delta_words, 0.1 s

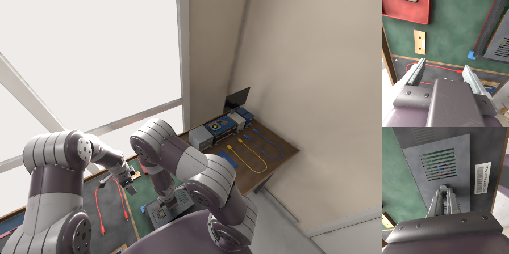R -100 774 234, 0 100 0, 55 0 -84, 13. L -304 718 315, 0 100 1, 54 1 -84, 94. Base. Camera 1640, 0 71 71, 100 0 0

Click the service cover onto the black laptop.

R down 3 close 13 L right 0 B500500500
